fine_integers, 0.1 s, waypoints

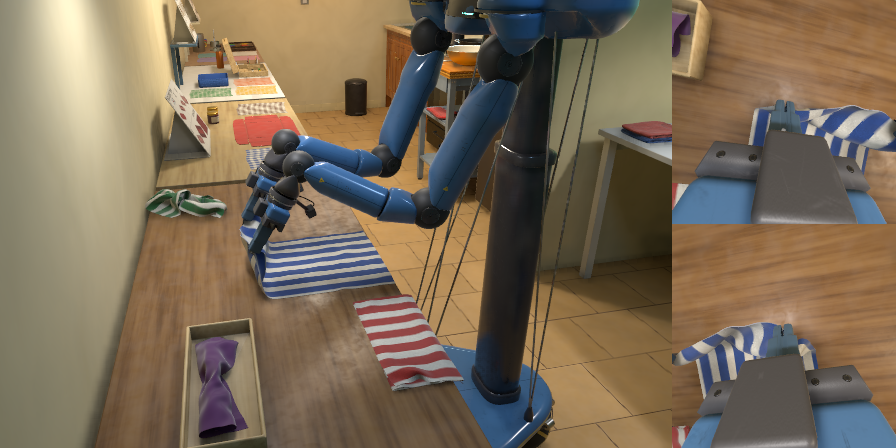R 625 -101 923, 51 1 -86, 3 -100 0, 2. L 619 92 922, 52 2 -86, 3 -100 0, 2. Base. Camera 663 1318 1540, -18 -89 -42, -98 20 -2
62529,-10096,92254,-30209,-475,-8366,232,61878,9204,92157,-30167,-514,-8379,190,0,0,0

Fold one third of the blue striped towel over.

60689,-10245,92887,-30128,-458,-8557,0,59958,9044,92817,-30091,-526,-8597,187,-31,2,-3
